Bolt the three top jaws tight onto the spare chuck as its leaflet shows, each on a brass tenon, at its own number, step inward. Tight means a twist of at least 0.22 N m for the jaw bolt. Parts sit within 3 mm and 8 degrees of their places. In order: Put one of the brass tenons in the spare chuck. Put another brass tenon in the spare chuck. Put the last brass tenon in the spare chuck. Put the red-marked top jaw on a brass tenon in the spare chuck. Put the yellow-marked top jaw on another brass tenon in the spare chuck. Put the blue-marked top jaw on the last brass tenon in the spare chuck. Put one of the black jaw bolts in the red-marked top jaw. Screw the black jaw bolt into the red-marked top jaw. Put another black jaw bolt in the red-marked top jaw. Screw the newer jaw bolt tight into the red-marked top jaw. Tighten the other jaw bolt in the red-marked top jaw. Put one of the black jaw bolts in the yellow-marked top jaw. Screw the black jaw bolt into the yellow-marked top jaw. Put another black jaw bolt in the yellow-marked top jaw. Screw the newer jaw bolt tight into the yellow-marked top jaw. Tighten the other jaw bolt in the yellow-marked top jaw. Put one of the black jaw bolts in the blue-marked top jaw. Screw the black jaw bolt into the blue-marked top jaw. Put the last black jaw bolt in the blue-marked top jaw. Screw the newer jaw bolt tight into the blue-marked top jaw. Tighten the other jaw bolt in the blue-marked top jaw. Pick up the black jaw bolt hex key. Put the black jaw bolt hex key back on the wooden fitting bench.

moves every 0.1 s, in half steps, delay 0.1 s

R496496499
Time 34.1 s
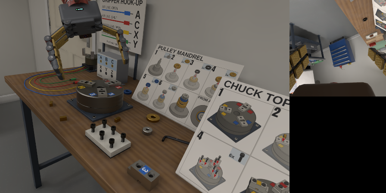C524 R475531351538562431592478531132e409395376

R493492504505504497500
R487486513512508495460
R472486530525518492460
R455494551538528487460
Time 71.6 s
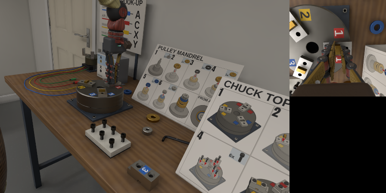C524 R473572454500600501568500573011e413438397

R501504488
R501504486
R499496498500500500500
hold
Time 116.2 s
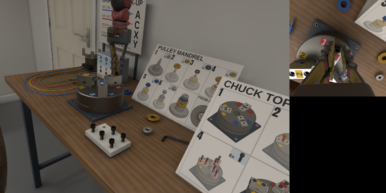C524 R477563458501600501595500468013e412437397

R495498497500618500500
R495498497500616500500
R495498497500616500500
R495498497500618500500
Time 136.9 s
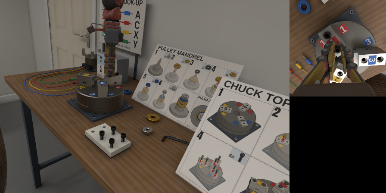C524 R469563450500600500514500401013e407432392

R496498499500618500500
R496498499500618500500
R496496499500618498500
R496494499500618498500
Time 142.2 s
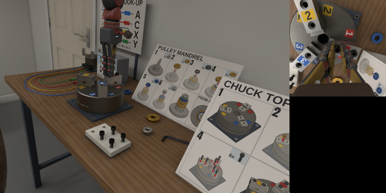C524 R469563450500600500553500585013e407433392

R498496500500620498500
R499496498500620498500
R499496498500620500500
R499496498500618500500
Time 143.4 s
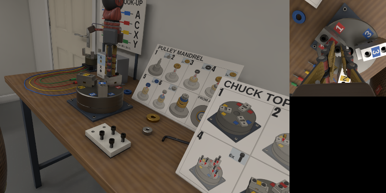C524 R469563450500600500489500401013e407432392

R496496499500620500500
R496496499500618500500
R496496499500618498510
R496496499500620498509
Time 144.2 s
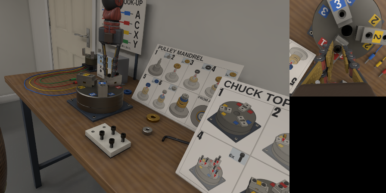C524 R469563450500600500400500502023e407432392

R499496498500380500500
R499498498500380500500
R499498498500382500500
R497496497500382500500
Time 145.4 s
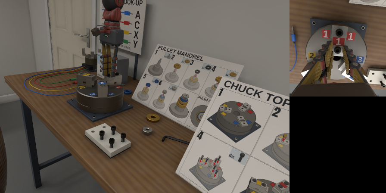C524 R469563450500600500592500461023e407433392

R498496500502382500500
R498498500500382500500
R496498499500380500500
R496496499500380500500
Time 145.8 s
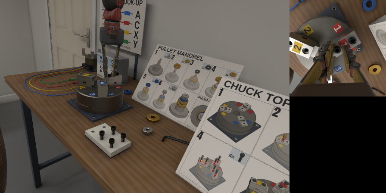C524 R469563450500600500588500548023e407433392

R496498499500380500500
R496498499500382500500
R496498499500382500478
R496498499500380500500
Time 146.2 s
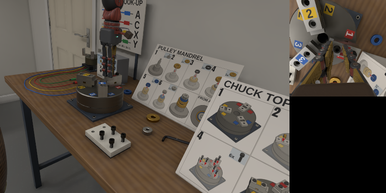C524 R469563451500600500529500596023e407433392

R496498499500388500500
R496498499500430500500
hold
hold
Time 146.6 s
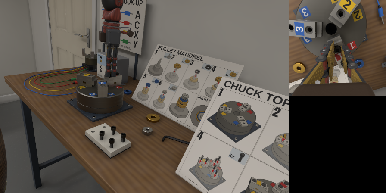C524 R469564450500600500456500590015e407433392

R498496500500500500500
hold
hold
R498496500502550500500
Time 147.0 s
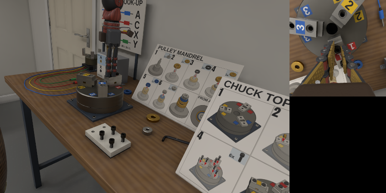C524 R469564450500600499455501589014e407433392

R498496500502600500500
R498496500500618498500
R498496500499618498500
R498496500500620500500
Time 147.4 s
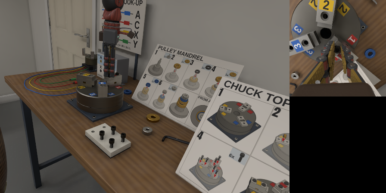C524 R469564450500600500522500597014e407433392

R498496500500620500500
R498496500500620500500
R498496500500618498500
R498496500500618498500
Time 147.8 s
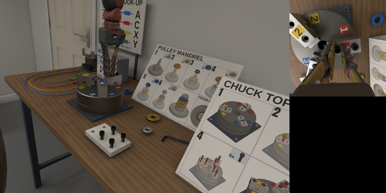C524 R469564450500600500585500553014e407433392

R498496500500620500500
R498496500500620500500
R498496500500620500500
R498496500500620500500
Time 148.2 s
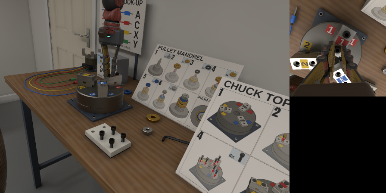C524 R469564450500600500590500457013e407433392

R498496500500620498500
R496496499500620498500
R496496499500620500500
R496496499500618500500
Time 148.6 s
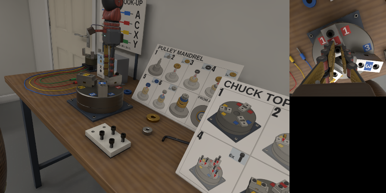C524 R469564450500600500533500406013e407433392

R496496499500618500500
R496498499500620498500
R496498499500620498500
R496498499500620498500
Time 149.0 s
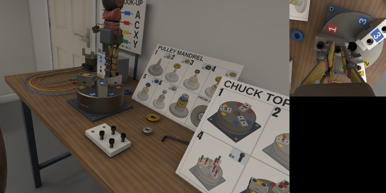C524 R469564450500600500447500415013e407433392

R496498499502620500510
R498498500502618500508
R498498500500602498500
R498498500499520498500
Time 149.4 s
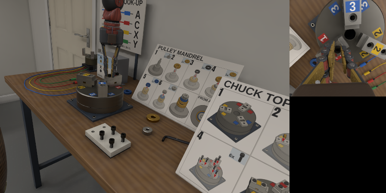C524 R469564450500600500401500488013e407433392

R496498499500432500500
R496498499500388500500
R497498497500380500500
R497498497500380500500
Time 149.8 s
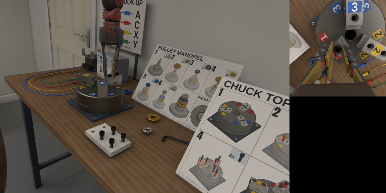C524 R469563450500600500407500462022e407433392

R496498499500380500500
R496498499500380502500
R499498498500380502500
R499498498500380500500
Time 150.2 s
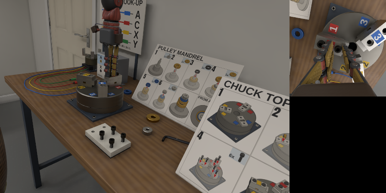C524 R469563450500600500472500404022e407433392

R499498498500380500500
R496498499500380500500
R498498500500382500500
R498498500500382500500
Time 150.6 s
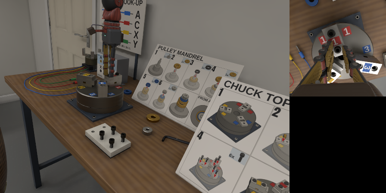C524 R469563450500600500558500418022e407433392

R498498500500380500500
R498498500500380500500
R498498500500380500500
R498498500500380500500
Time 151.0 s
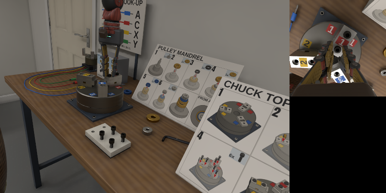C524 R469563450500600500600500505022e407433392

R498496500500382500500
R496496499500382500500
R496496501500380500500
R496496499500380500500
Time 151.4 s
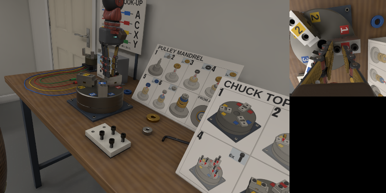C524 R469563450500600500559500581022e407433392

R496496499500380500478
R496496499500380500500
R496496499500390500500
R497496497502432500500
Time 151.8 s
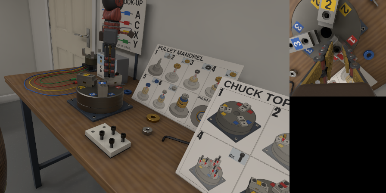C524 R469563451500600500484500599021e407433392

R499496498502474500500
R498496500
hold
hold
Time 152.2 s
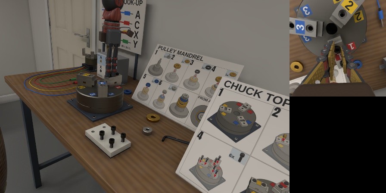C524 R469563450500600500454500589013e407433392

hold
R498496500500550498500
R498496500500600498500
R498496500500618500500
R498496500500620500500
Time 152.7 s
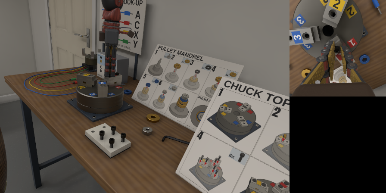C524 R469563450500600500489500599013e407433392

R498496500500620500500
R498496500500618500500
R498496500500618500500
R498496500498620500500
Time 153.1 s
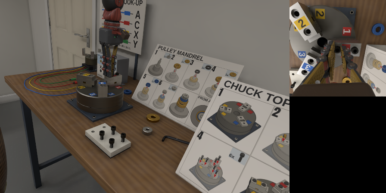C524 R469563450500600500578500562013e407433392

R498496500498620500500
R498496500500620498500
R497496497500620498500
R496496499500618498500
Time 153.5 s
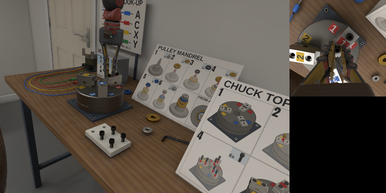C524 R469564450500600500599500489013e407433392

R496496499500618500500
R496496499500620500500
R496496499500620498500
R496496499500620498500
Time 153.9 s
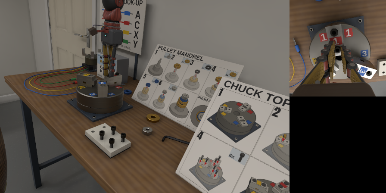C524 R469564450500600500554500416013e407433392

R496496499500620500500
R498496500500620500500
R498496500500620498500
R498496500500620498500
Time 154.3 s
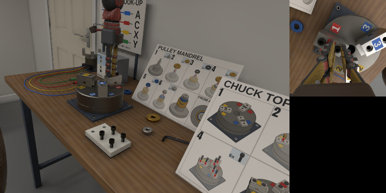C524 R469564450500600500457500410013e407433392

R498498500500618498500
R498498500500618498510
R498498500500620498509
R498498500500604500500
